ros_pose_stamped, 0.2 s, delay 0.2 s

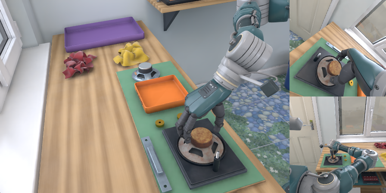R 600 -62 77, 0 0 -100, 99 12 0, 68, tips 14 5 125, 23 88 126, 6 88 125, -10 40 66, -21 39 60. Camera 778 348 521, -8 -80 -59, -98 16 -8
pose: {position: {x: 0.6005, y: -0.0625, z: 0.0772}, orientation: {x: 0.663, y: 0.749, z: 0.002, w: 0.001}}
gripper: {position: 0.0684}
thumb: {thumb_x: 0.0145, thumb_y: 0.0048, thumb_z: 0.1245}
index: {index_x: 0.0233, index_y: 0.0881, index_z: 0.1259}
middle: {middle_x: 0.0063, middle_y: 0.0882, middle_z: 0.1254}
ring: {ring_x: -0.0097, ring_y: 0.0399, ring_z: 0.0656}
little: {little_x: -0.0214, little_y: 0.0390, little_z: 0.0596}

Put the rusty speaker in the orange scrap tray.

pose: {position: {x: 0.6005, y: -0.0623, z: 0.0693}, orientation: {x: 0.663, y: 0.749, z: 0.002, w: 0.002}}
gripper: {position: 0.0682}
thumb: {thumb_x: 0.0150, thumb_y: 0.0058, thumb_z: 0.1245}
index: {index_x: 0.0233, index_y: 0.0883, index_z: 0.1258}
middle: {middle_x: 0.0063, middle_y: 0.0868, middle_z: 0.1255}
ring: {ring_x: -0.0097, ring_y: 0.0399, ring_z: 0.0657}
little: {little_x: -0.0212, little_y: 0.0391, little_z: 0.0596}
